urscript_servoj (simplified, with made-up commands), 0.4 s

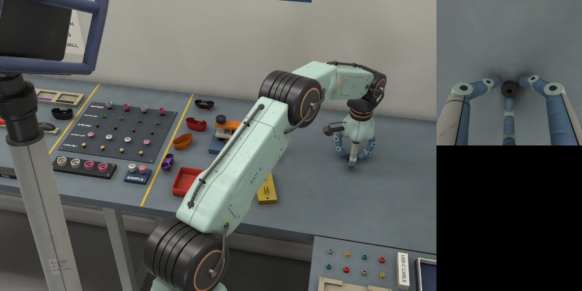R joints 48 53 57 9 63 -29, 415 -490 17, 0 0 -100, 93 -38 0, 40, tips 0 -29 147, 25 14 146, -24 13 146. Torso joints 192. Base. Camera -628 -8 1002, 76 -7 -65, -12 -99 -2
servoj([0.8391, 0.9181, 1.0006, 0.1502, 1.1058, -0.5142])
rq_move(182)
set_thumb([0.000, -0.029, 0.147])
set_index([0.025, 0.014, 0.146])
set_middle([-0.024, 0.013, 0.146])
set_torso([0.192])
set_base([0.000, 0.000, 0.0000])

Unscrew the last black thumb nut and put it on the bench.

servoj([0.8474, 0.8702, 0.9790, 0.1466, 1.1755, -0.5114])
rq_move(183)
set_thumb([0.000, -0.028, 0.147])
set_index([0.025, 0.014, 0.147])
set_middle([-0.025, 0.013, 0.147])
